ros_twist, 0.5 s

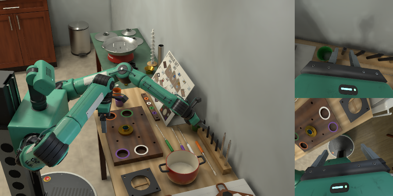R 403 -136 300, 0 0 -100, 0 -100 0, 110. L 886 127 89, 66 24 -71, 34 -94 0, 36. Base. Camera 623 -1348 1309, -2 81 -58, 100 4 2

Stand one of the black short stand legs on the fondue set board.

right_twist: {linear: {x: 0.000, y: 0.000, z: 0.000}, angular: {x: 0.00, y: 0.00, z: 0.00}}
right_gripper: {position: 0.110}
left_twist: {linear: {x: 0.013, y: 0.003, z: -0.007}, angular: {x: 0.00, y: 0.00, z: 0.00}}
left_gripper: {position: 0.036}
cmd_vel: {linear: {x: 0.000, y: 0.000}, angular: {z: 0.000}}
